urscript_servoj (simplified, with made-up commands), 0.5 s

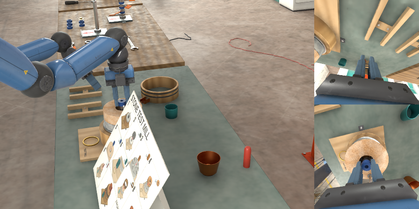R joints -11 36 63 0 -100 132, 635 -112 158, 0 -1 -100, 85 -53 1, 27. L joints -7 24 74 6 -70 -12, 679 116 128, 46 -16 -88, 32 95 0, 14. Torso joints 829. Base. Camera -81 -1133 805, 57 67 -47, 75 -67 -4
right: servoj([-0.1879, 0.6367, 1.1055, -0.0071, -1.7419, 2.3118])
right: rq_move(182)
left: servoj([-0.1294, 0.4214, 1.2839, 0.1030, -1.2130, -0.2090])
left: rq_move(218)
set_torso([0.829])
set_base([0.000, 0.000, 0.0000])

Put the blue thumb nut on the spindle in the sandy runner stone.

right: servoj([-0.1877, 0.6402, 1.0951, -0.0065, -1.7390, 2.8776])
right: rq_move(142)
left: servoj([-0.1294, 0.4228, 1.2815, 0.1031, -1.2124, -0.2092])
set_base([0.000, 0.000, 0.0002])
